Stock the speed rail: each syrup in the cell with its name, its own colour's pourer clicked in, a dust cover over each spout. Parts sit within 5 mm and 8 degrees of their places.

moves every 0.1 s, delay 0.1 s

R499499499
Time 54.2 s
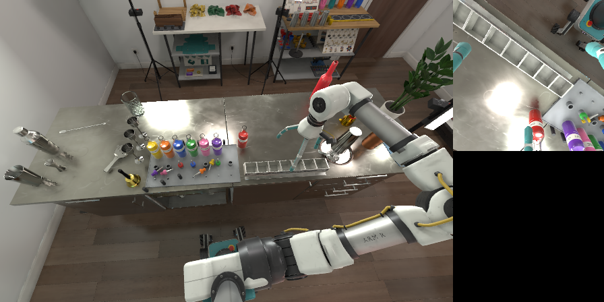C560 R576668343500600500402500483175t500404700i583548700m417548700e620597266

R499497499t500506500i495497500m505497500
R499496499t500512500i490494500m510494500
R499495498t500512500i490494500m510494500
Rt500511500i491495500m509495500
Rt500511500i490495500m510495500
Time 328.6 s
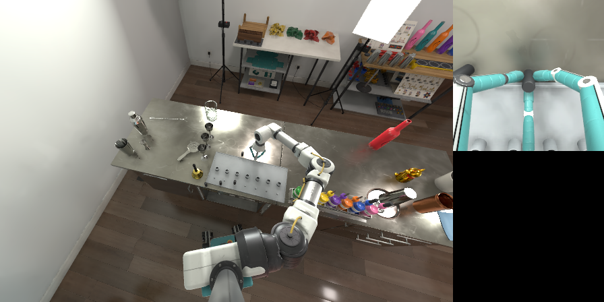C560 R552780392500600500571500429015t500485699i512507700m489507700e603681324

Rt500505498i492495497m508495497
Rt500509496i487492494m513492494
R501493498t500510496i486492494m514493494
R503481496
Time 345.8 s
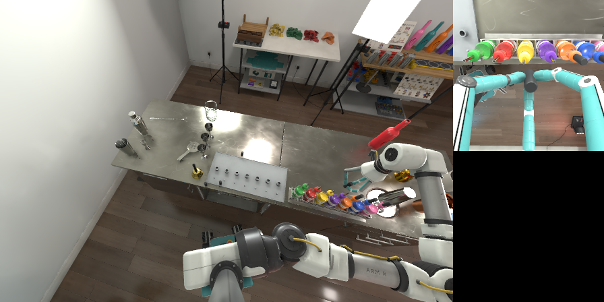C560 R647701315499600500571501429012t500489699i513508699m490506699e638644227

R525532493t501506499i488494496
R513535496
R505528498e500506498
R501516499e501507501
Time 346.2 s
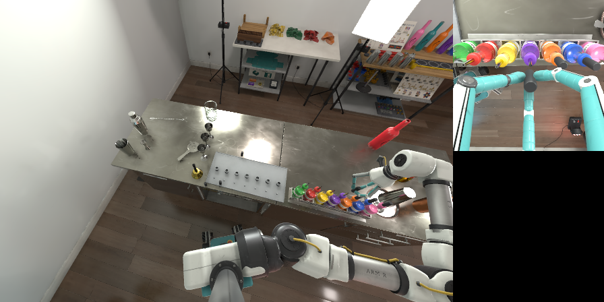C560 R658710312499600500571500429012t500489699i513508699m490506699e637644225

R499506500
hold
hold
hold
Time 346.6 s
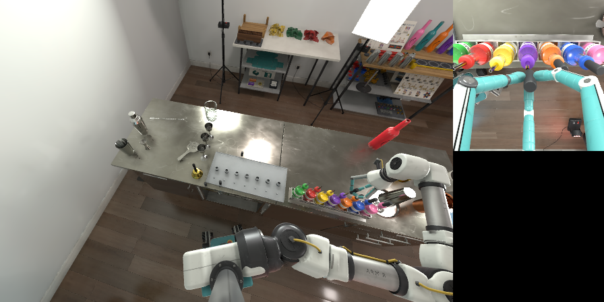C560 R658714312500600500571500429012t500489700i513508699m490506699e637646225

hold
hold
R498499501t501506498i487494495
hold
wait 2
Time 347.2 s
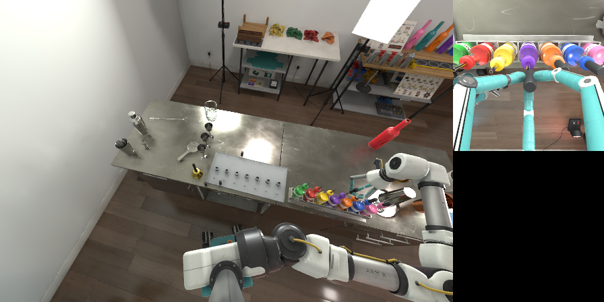C560 R658714312500600500571500429012t500489699i512508699m490506699e637646225

R497504501
R496509501501500500500
R496512501
R497512500
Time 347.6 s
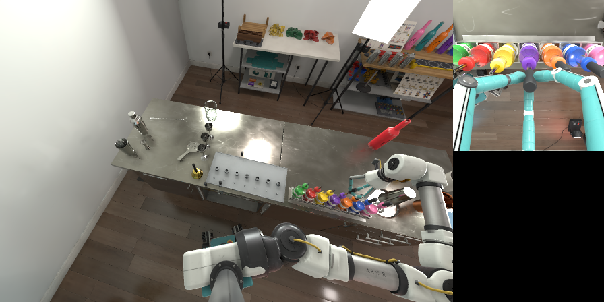C560 R658716313500600500571500429012t500489699i512508699m490506699e637646225

R498511500
R499513500
R499518500
R499523500
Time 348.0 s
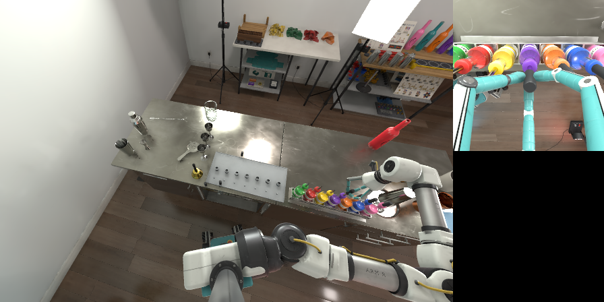C560 R658721313500600501571501429012t500489699i512508699m490506699e637646225

R498523499
R498518499
R498511500
hold
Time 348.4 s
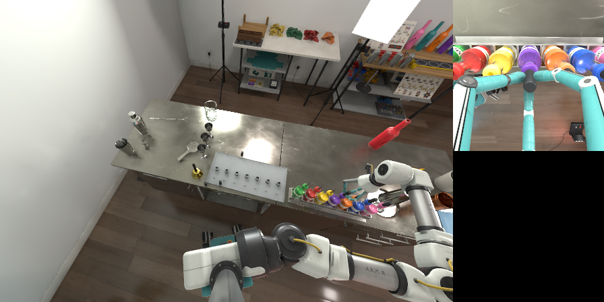C560 R658728313500600501571501429012t500489699i512508699m490506699e637647225

hold
hold
R499498500t500503499i493496498m505498499
R499497500t500499500i500500501m500500501
R499496500i501501500m499500500e501505502
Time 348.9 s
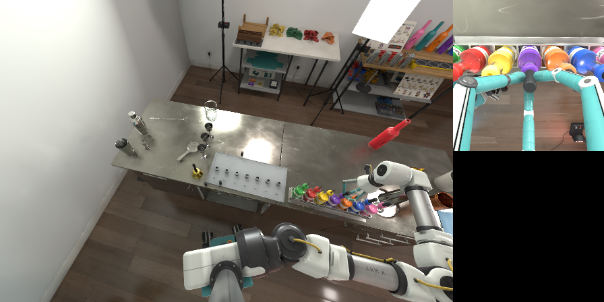C560 R658729313500600501571501429013t500488699i512508699m490506700e637647225

R498494500t500498500i501501500m499501500
R498489500t500498500i501501499m498501499
R498481500t500497500i502501500
R495468502t500491500i507504500m493504500
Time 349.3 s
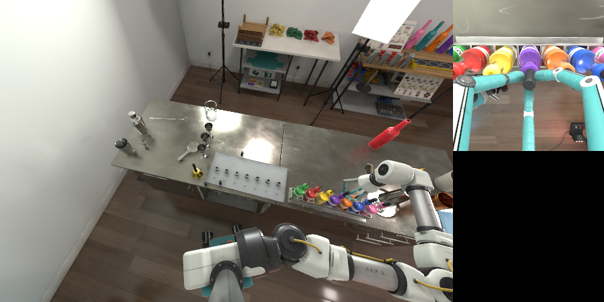C560 R657727313500600501571501429017t500486700i514509699m488507700e637648225

R491458505t500490500i508504500m492505500
R482458511t500493500i505502500m493504500e503497512
R473467517e505501518
R463483525
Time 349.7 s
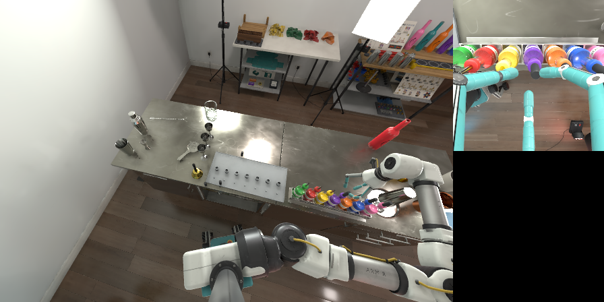C560 R654715315500600501571501429036t500476700i521513699m480512700e637645226

R454499532
R448512535
R445519537
R444523537
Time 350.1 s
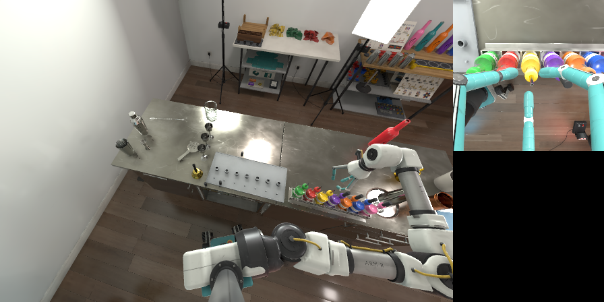C560 R640715325500600501571500429036t500476700i521513699m479512700e639647234

R444525537500500500500
R444525537e503513549
R444525537
R445525536
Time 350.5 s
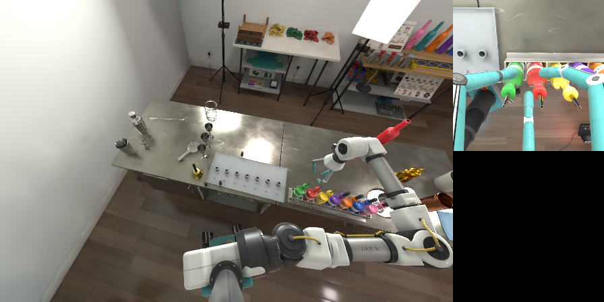C560 R621723338500600500571500429036t500476700i521513699m479512700e641649249

R445525536
R445525536
R444524536
R445524536
